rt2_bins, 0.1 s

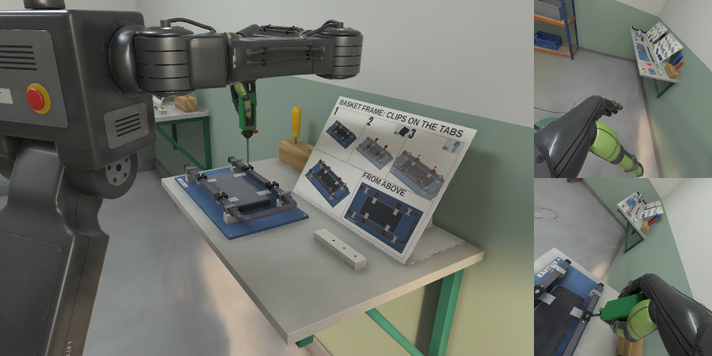R 508 -139 219, 10 -13 -99, 72 70 -3, 36, tips 15 19 124, 21 70 125, 4 71 125, -13 70 121, -27 67 109. L 333 481 368, 57 -50 -65, -45 -85 27, 96, tips 15 12 123, 21 -106 124, 4 -106 125, -13 -107 122, -28 -104 102. Base. Camera -515 -598 467, 87 33 -37, 36 -93 0

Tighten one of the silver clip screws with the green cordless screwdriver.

0 128 128 125 128 128 127 198 128 128 128 128 128 128 128 128 128 128 128 128 128 128 128 128 128 128 128 128 128 0 128 128 128 128 128 128 128 128 128 128 128 128 128 128 128 128 128 128
